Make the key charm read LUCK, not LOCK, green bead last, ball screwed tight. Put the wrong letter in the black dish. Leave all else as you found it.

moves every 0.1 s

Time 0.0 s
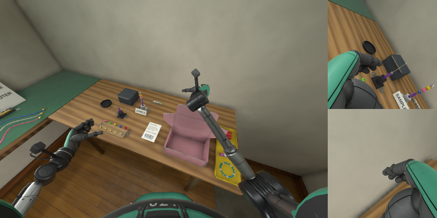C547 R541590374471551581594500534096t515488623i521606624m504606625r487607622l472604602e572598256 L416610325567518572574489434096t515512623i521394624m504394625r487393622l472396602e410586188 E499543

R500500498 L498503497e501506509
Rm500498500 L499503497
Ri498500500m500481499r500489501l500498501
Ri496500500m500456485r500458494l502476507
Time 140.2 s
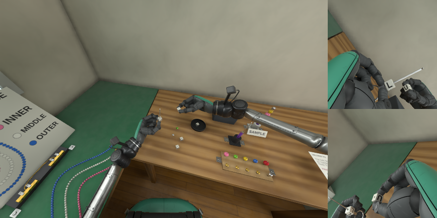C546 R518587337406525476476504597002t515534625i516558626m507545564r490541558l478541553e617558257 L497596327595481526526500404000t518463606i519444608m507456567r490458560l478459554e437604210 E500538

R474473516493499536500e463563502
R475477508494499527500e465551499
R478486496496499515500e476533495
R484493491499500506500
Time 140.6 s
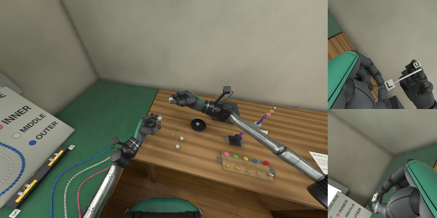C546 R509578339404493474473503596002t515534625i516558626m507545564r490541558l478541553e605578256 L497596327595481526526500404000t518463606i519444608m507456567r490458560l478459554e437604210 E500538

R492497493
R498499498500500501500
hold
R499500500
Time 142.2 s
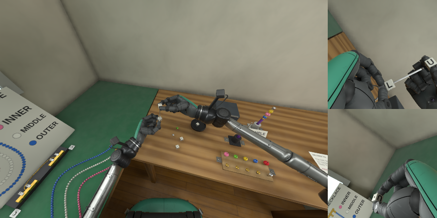C546 R498575327404499474474505596002t515534625i516558626m507545564r490542557l478541552e608576254 L497596327595481526526500404000t518463606i519444608m507456567r490458560l478459554e437604210 E500538

R499502500499499499500
R499503500
R500503500
R500504500
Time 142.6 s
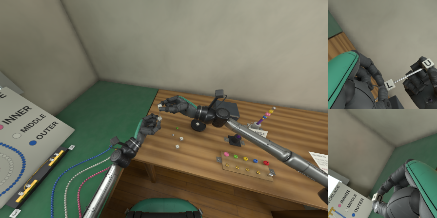C546 R498576327404499473473507596002t515534625i516558626m507545564r490542557l478542552e608576254 L497596327595481526526500404000t518463606i519444608m507456567r490458560l478459554e437604210 E500538

R500504500
R500504499
hold
hold
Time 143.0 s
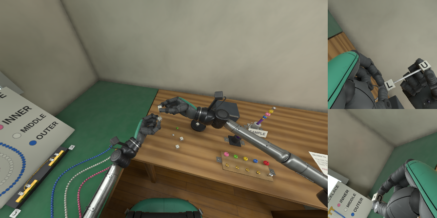C546 R498578327404499473473507596002t515534625i516558626m507545564r490542557l478542552e607577254 L497596327595481526526500404000t517463606i519444608m507456567r490458560l478459554e437604210 E500538

hold
R500505500
R499510500
R499514500
R499516499
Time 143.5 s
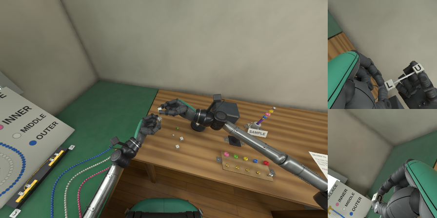C546 R498581327404499473473507596002t515534625i516558626m507545564r490542557l478542552e606579253 L497596327595481526526500404000t517463606i519444608m507456567r490458560l478459554e437604210 E500538

R500518499
R499517499
R499515500
R499512500
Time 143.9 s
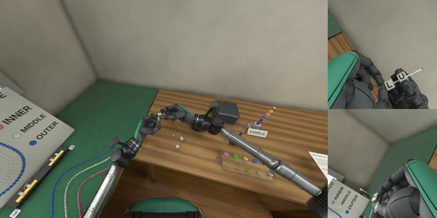C546 R498589327404499473473507596002t515534625i516558626m507545564r490542557l478542552e603583251 L497596327595481526526500404000t517463606i519444608m507456567r490458560l478459554e437604210 E500538

R500507500
hold
hold
hold
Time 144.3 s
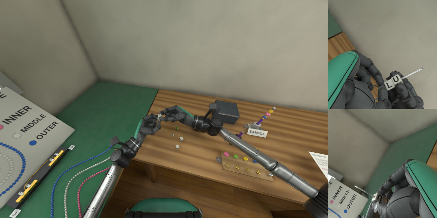C546 R498590327404499473473507596002t515534625i516558626m507545564r490542557l478542552e602584250 L497596327595481526526500404000t517463606i519444608m507456567r490458560l478459554e437604210 E500538

Rt501505499i501495499
Rt500499500i500499500
Ri500501500
Rt500499500i500501500
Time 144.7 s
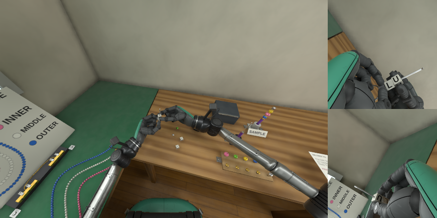C546 R498590327404499473473507596005t515532625i516559627m507545564r490542557l478542552e602584250 L497596327595481526526500404000t517463606i519444608m507456567r490458560l478459554e437604210 E500538

Rt500498500i500502500
Rt500497500i499503500
Rt500493500i499508499m500500502r500499503l500500501
Rt500495500m500501504r500498504l501498505
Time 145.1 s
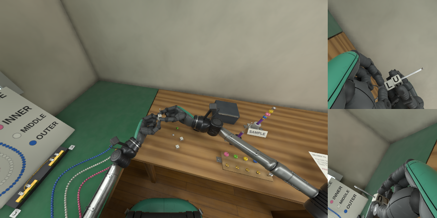C546 R498590327404499473473507596010t515529625i515563626m507545565r490542558l478542552e602584250 L497596327595481526526500404000t517463606i519444608m507456567r490458560l478459554e437604210 E500538

Rt500498499i500504499m500499506r500498504
Rm499500504r500498503l500499502
Rr500499503l500500502
Rm500500502
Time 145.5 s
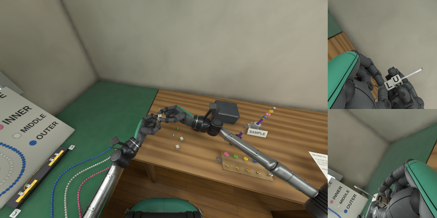C546 R498590327404499473473507596014t515527624i515567626m506545570r490539563l478540556e602584250 L497596327595481526526500404000t517463606i519444608m507456567r490458560l478459554e437604210 E500538

R503499501m500500502r500500502
R509497502500500499500m500500502l500500502
R513495503501500495500m500500502r500501501
R514491504503499488500r500501501e522471512
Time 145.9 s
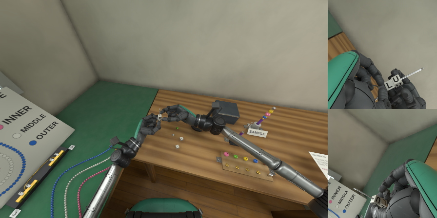C546 R501589327404502473473507596014t515527624i515567626m506544572r490540565l478540559e605582250 L497596327595481526526500404000t517463606i519444608m507456567r490458560l478459554e437604210 E500538

R512488504505498483500l501499501e526459518
R511486503506498480500m500499501
R509487502506499479500
R507488502505499481500m500500501
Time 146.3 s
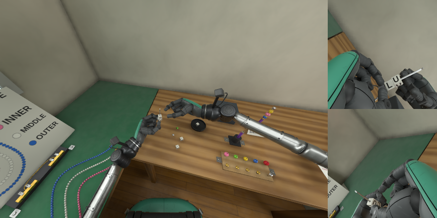C546 R506586329409530472473507596013t515527624i515567626m506543574r490540566l479539560e614564258 L497596327595481526526500404000t517463606i519444608m507456567r490458560l478459554e437604210 E500538

R505491502504499487500
R503496501502500494500
hold
hold
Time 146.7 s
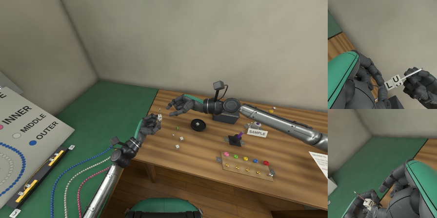C546 R507584329413541473473506596013t515527624i515567626m506544574r490540566l479539560e616558260 L497596327595481526526500404000t517463606i519444608m507456567r490458560l478459554e437604210 E500538

hold
Rt500499500i500501500
Rt500491502i499511502
Rt500477502i499524501
Rt500467499i500529499
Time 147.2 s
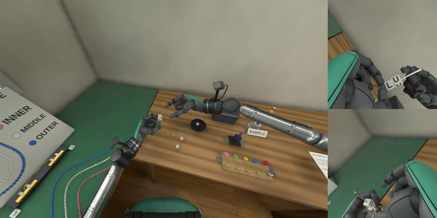C546 R507584329413541473473506596038t515512626i514585627m506544574r490540566l479539560e616558260 L497596327595481526526500404000t517463606i519444608m507456567r490458560l478459554e437604210 E500538

Rt501472498i501526497
Rt500482497
hold
Lt501497499
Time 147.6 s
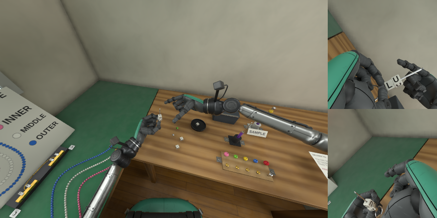C546 R507584329413541473473506596071t515488623i515605624m506544574r490540566l479539560e616558260 L497596327595481526526500404000t517463606i519444608m507456567r490458560l478459554e437604210 E500538

Ri500501500
hold
hold
R501503498501500498500t500503501i500497501
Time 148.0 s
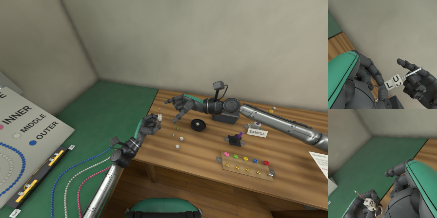C546 R507584329413541473473506596072t515488623i515606624m506544574r490540566l479539560e616558260 L497596327595481526526500404000t518463606i519444608m507456567r490458560l478459554e437604210 E500538

R502507495501500496500t500509502i500492502
R502510493502500494500t500511501i500489501
R502512491503499492500t500511500i500488499
R503514490503499489500t500509498i500489494
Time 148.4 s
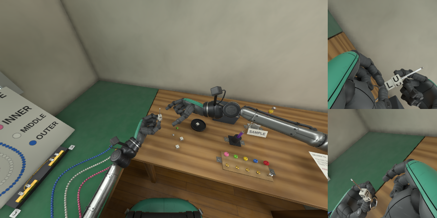C546 R508589326418551474473506596051t515501624i515591624m506544574r490540566l479539560e617556259 L497596327595481526526500404000t518463606i519444608m507456567r490458560l478459554e437604210 E500538

R504516489504499486500t500509493i500488486
R504516489505500484500t501512484i501488484
R504517488506500483500t501510485i501490489
R504517488506499482500t500509489i501490496
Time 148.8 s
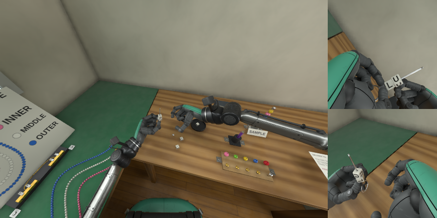C546 R511597321432570478474505596029t516515609i516575608m506544574r490540566l479539560e618553258 L497596327595481526526500404000t518463606i519444608m507456567r490458560l478459554e437604210 E500538

R504516489506499482500t501511495
R503516490506499482500t501510499i501495500
R503516489506500482500t500503500i500497500
R503516489506500482500i500498500e495503507
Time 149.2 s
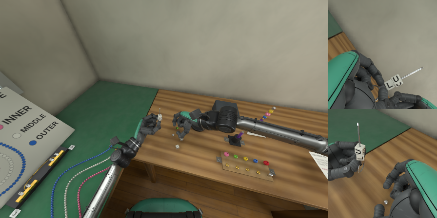C546 R513605317453587485474503597017t517524607i517569608m506544574r490540566l479539560e617555259 L497596327595481526526500404000t518463606i519444608m507456567r490458560l478459554e437604210 E500538

R503516489506499482500t500499500
R503516489506499481500t500502500
R504517488506499481500t500502499i500497499m500500499r500500499l500501499
R503519488506499482500i500499500m499500500r500500501
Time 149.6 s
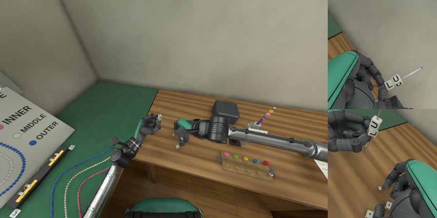C546 R516612313477597492474501596015t517525606i517567608m506544574r490540565l479539559e614557263 L497596327595481526526500404000t518463606i519444608m507456567r490458560l478459554e437604210 E500538

R503520489506500483500t500502499i500498499r501500500
R502520491505500485500t501501500i500501500m500500501r500500501l500500501
R501519493504500488500
R501518496502500492500
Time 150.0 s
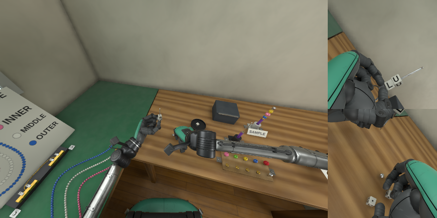C546 R517621309497600499474500596014t517526606i517567607m506544574r490540566l479539560e609563266 L497596327595481526526500404000t518463606i519444608m507456567r490458560l478459554e437604210 E500538

R501516498501499495500
R500514499e496503503
R500511500501500499500
hold
